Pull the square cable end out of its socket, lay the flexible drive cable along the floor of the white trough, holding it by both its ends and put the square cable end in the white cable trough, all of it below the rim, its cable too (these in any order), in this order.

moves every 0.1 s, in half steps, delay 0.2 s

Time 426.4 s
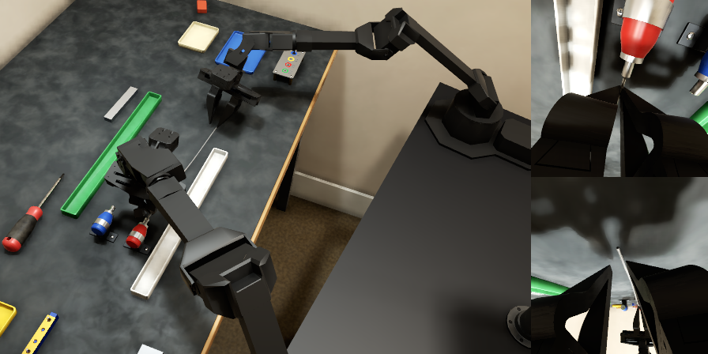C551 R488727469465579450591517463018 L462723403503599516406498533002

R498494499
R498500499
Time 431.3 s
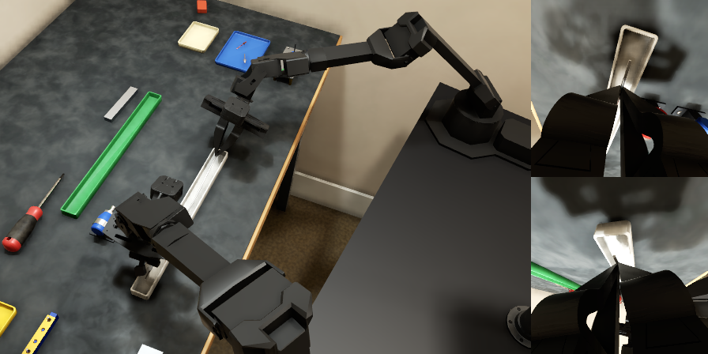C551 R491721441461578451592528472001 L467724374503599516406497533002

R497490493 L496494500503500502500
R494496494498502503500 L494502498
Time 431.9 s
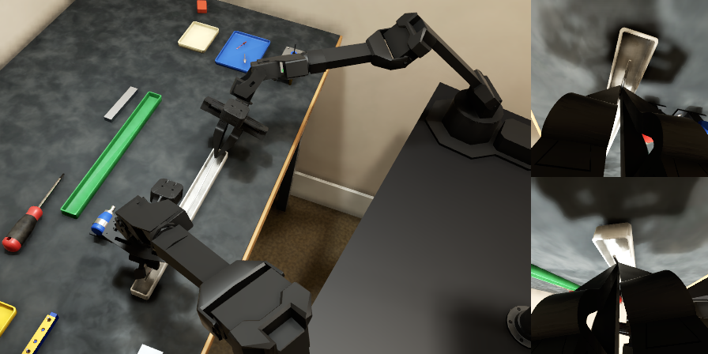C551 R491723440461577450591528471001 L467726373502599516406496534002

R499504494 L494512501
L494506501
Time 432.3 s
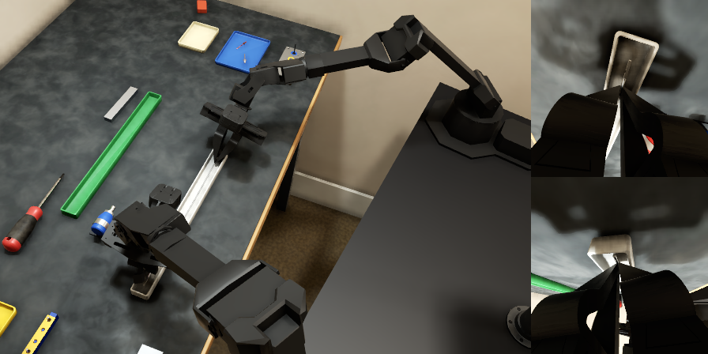C551 R491727440461578450591527470001 L466728373502599516406497534002

hold
hold
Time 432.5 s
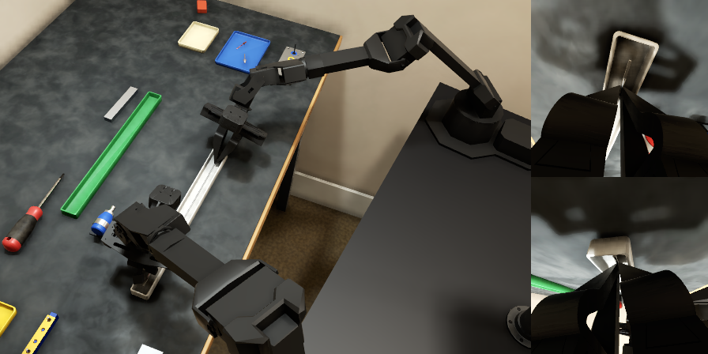C551 R491727440461578450592527470001 L466729373502599516406496534002

R497486493498500503510 L497496501502500501510
R497486493498500503508 L497496501502500501507
hold
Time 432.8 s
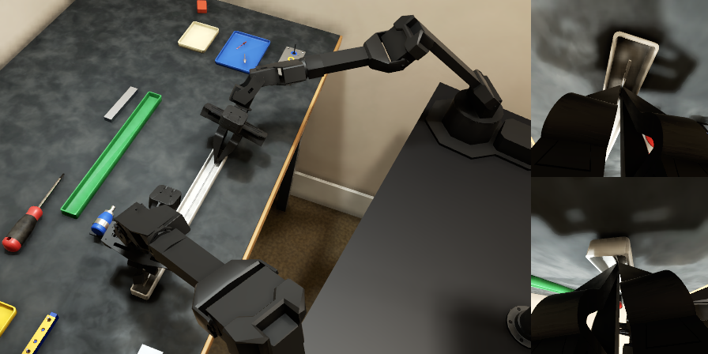C551 R491727440461577450591527470006 L466729373502599516406496534011

hold
hold
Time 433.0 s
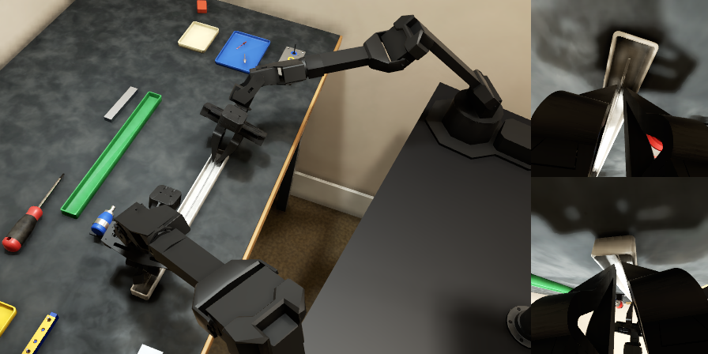C551 R491727440461577450591527469007 L466729373502599516406496534008

hold
R493460496498500506500 L492476505505500503500
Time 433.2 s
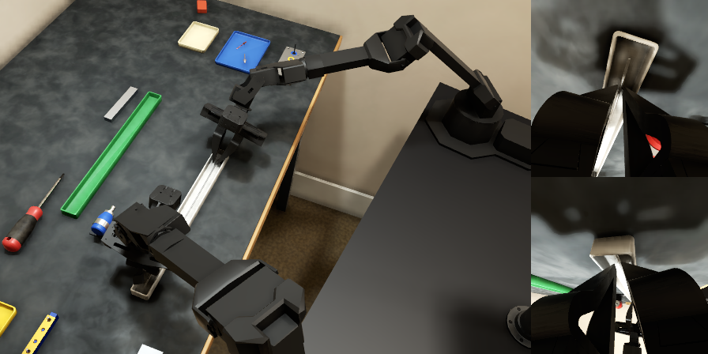C551 R491727440461577450591527470007 L466729373502599516406496534008

R490432496498500511500 L489456510506500506500
R492406497500500512500 L490432508507500507500
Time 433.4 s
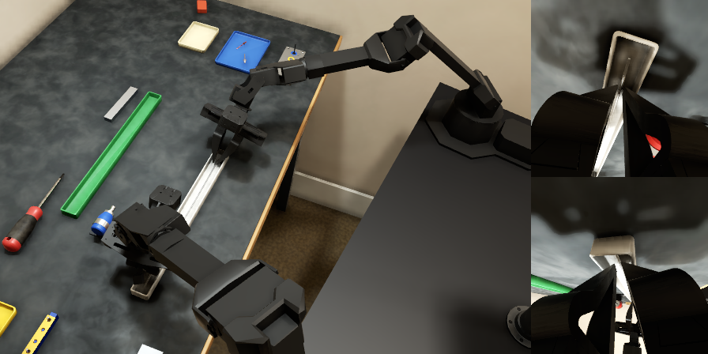C551 R491727440461577450591527470007 L466729373502599516406496534008

R494380498499498513503 L491408506507500507503
R504358500499500513500 L497386501509500508500
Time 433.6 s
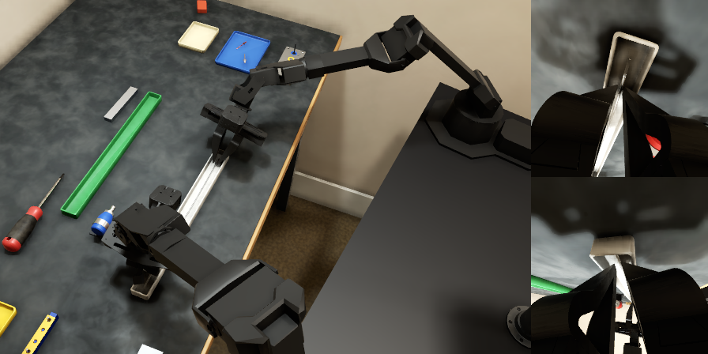C551 R491727440461578450592526469007 L466728373502599515406497534008

R518350505 L504380490
R532356509498500511500 L513386475
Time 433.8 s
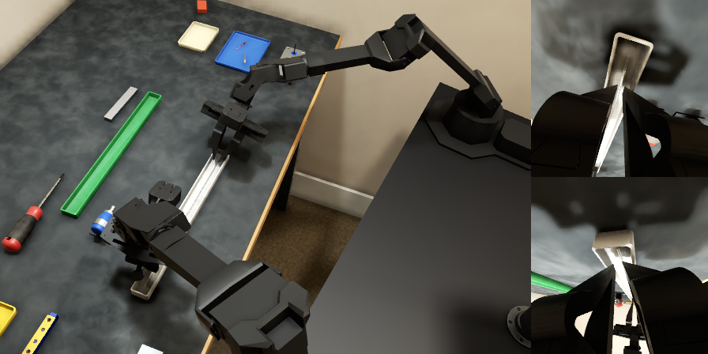C551 R491721440461578450592527470010 L466722372502599516406496534011

R545372512497500508540 L522400465504500505540
R544394513497500508540 L524424463503498502540
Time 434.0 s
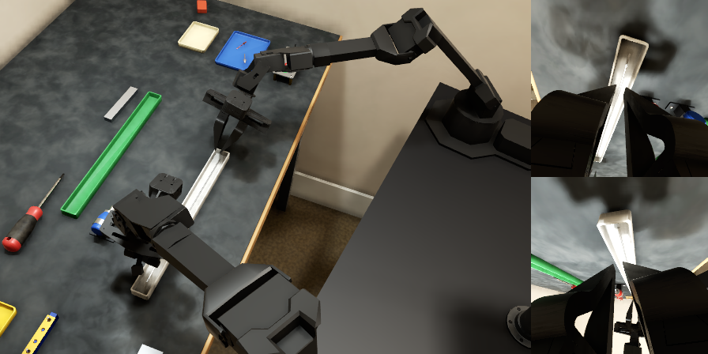C551 R493713441460577450591528470010 L467715371501599516406495535011

R536412514497502508525 L524448466502498501525
R522430509 L514464478503498502500
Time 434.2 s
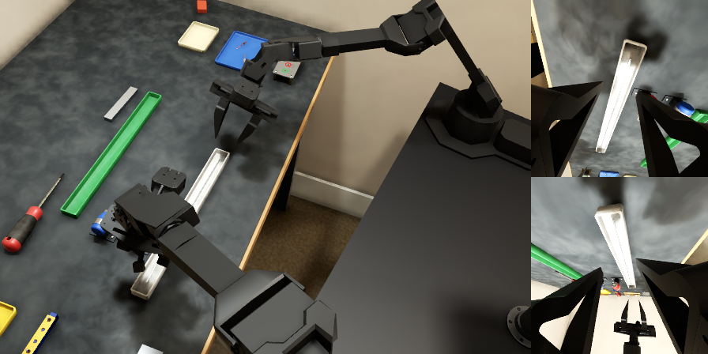C551 R497707441460577450591527470050 L469709368501599517406495535051

hold
hold
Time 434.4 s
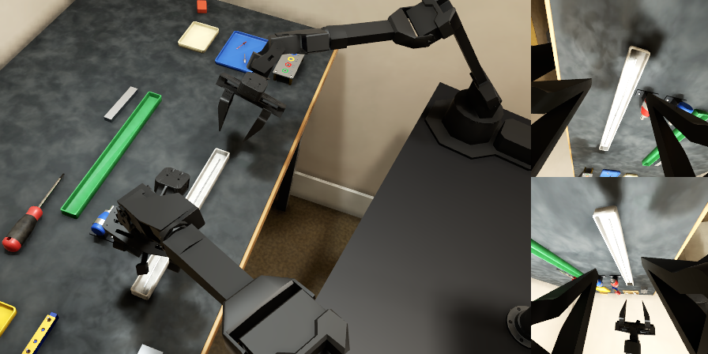C551 R500705442461577450591527470065 L471708366501599516406496534066

hold
L499478497
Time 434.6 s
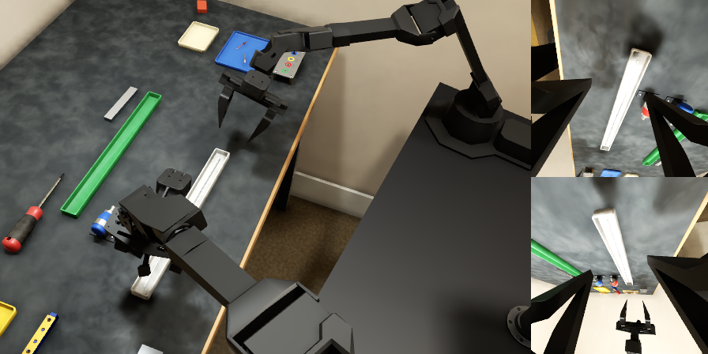C551 R500705443461577450591527470065 L471707366501599516406496534066

hold
hold
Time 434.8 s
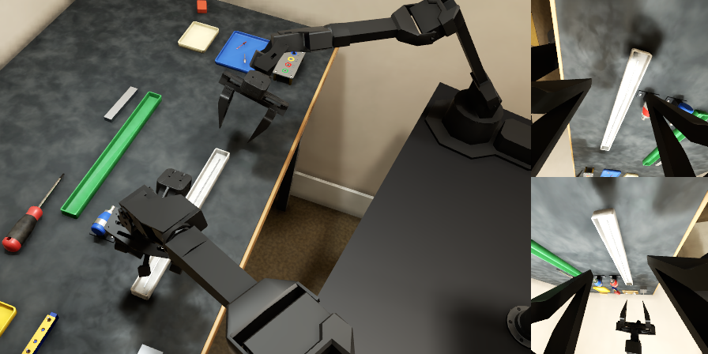C551 R500705443461577450591527470065 L471707366501599516406496534066

hold
hold
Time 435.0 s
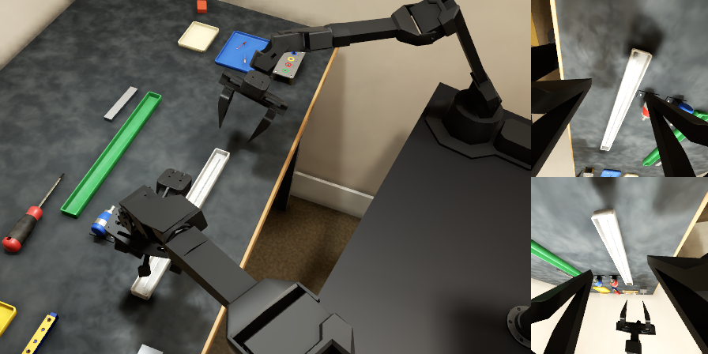C551 R500705443461577450591527470065 L471707366501599516406496534066

hold
hold
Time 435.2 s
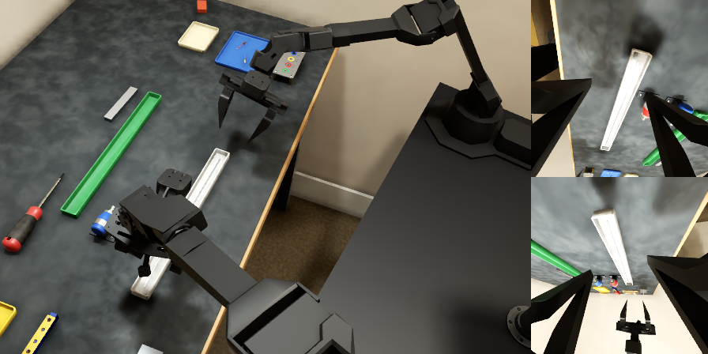C551 R500705443461577450591527470065 L471707366501599516406496534066

hold
hold
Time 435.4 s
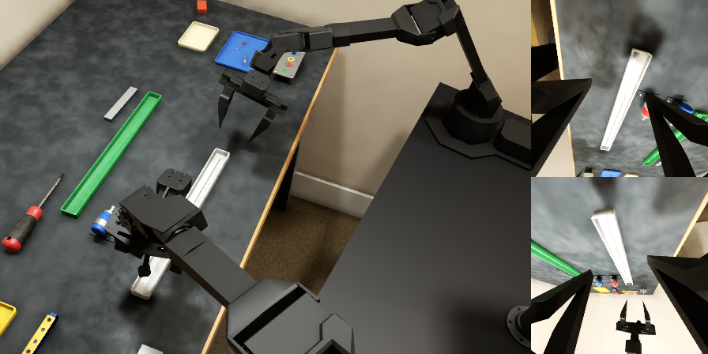C551 R500705443461577450591527470065 L471707366501599516406496534066

done
